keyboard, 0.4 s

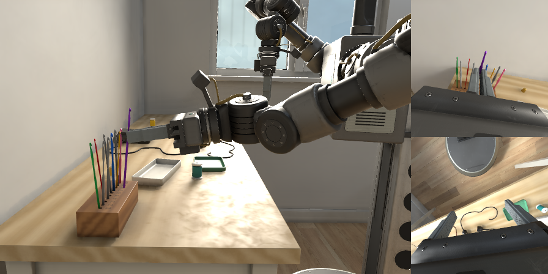R 200 72 1050, 0 100 0, -22 0 -98, 110. L -125 117 573, -99 16 -1, 0 3 100, 5. Camera 1056, 0 20 98, 100 -2 0

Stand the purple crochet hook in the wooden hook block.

L> a8 f1 x5
